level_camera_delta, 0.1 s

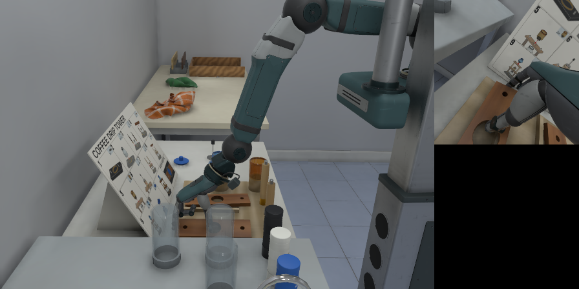R -57 566 839, 1 99 -12, -100 1 1, 51, tips 15 2 126, 15 92 127, 7 43 70. Base. Camera 600, 1 37 93, 100 -2 0

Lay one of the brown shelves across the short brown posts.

R500502501500500500511t500492498i500508498m500500504
